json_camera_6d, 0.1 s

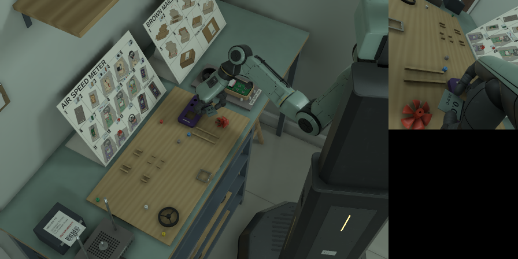R 60 -72 1847, 1 59 81, -91 34 -24, 20, tips 23 29 129, 23 83 130, 8 54 76, -14 51 68. Base. Camera 2288, -1 -59 -81
{"arm": {"position": [0.060, -0.072, 1.847], "rotation": [0.419, 0.733, -0.536, -0.908, 0.341, -0.243], "gripper": 0.020, "thumb": [0.023, 0.029, 0.129], "index": [0.023, 0.083, 0.130], "middle": [0.008, 0.054, 0.076], "ring": [-0.014, 0.051, 0.068]}, "base": [0.000, 0.000, 0.000]}

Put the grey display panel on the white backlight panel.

{"arm": {"position": [0.086, -0.117, 1.880], "rotation": [0.584, 0.651, -0.485, -0.811, 0.479, -0.335], "gripper": 0.005, "thumb": [0.023, 0.035, 0.127], "index": [0.024, 0.077, 0.128], "middle": [0.008, 0.053, 0.076], "ring": [-0.014, 0.051, 0.068]}, "base": [0.000, 0.000, 0.000]}
